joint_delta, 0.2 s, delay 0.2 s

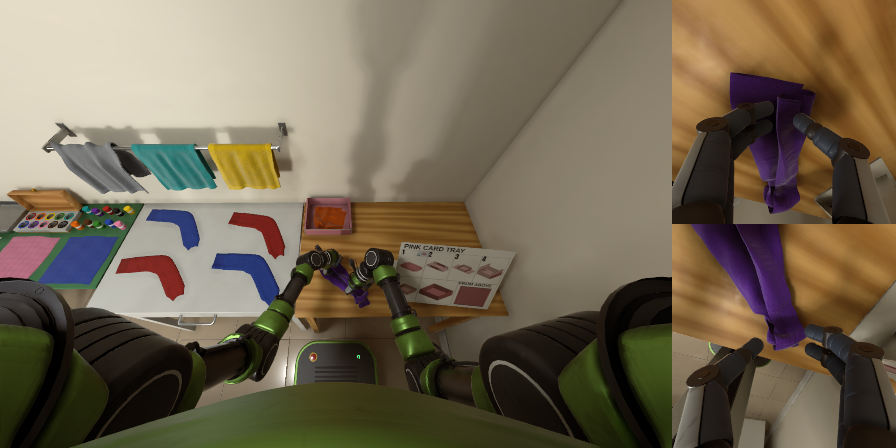R joints -13 -7 92 35 -94 75, 378 -95 97, 3 -6 -100, 47 -88 7, 46, tips 0 -32 146, 12 31 147, -12 31 147. L joints -20 3 68 46 -35 117, 493 12 41, 11 -14 -98, 60 -78 17, 22, tips 0 19 145, 12 -20 146, -12 -20 146. Torso joints 808. Base. Head 0 57. Camera 102 0 1020, 54 0 -84, 0 -100 0

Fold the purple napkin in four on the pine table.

R500500500500500500499t500500500i500500500m500500500 L500514452537523455501t500502501i500500500m500500500 B500500500
